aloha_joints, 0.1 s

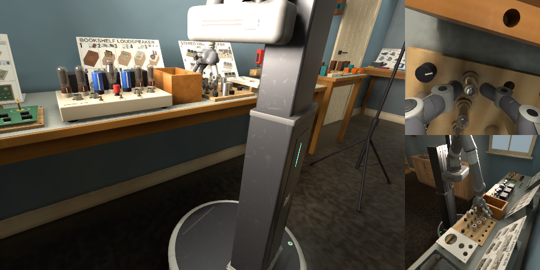R joints 50 43 14 126 -44 17 1, 396 -246 882, 2 -1 -100, 100 -10 2, 23, tips 0 -26 176, 30 121 160, 0 20 178, -30 124 157. Torso joints 885. Base. Camera -289 625 1086, 57 -71 -41, -77 -64 4
[0.864, 0.746, 0.249, 2.193, -0.769, 0.298, 0.016, 0.15, 0.000, -0.026, 0.176, 0.030, 0.121, 0.160, 0.000, 0.020, 0.178, -0.030, 0.124, 0.157, 0.885, 0.000, 0.000, 0.000]

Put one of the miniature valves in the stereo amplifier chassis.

[0.863, 0.746, 0.248, 2.193, -0.769, 0.297, 0.017, 0.02, 0.000, -0.020, 0.176, 0.030, 0.125, 0.156, 0.000, 0.015, 0.178, -0.030, 0.124, 0.157, 0.885, 0.000, 0.000, 0.000]
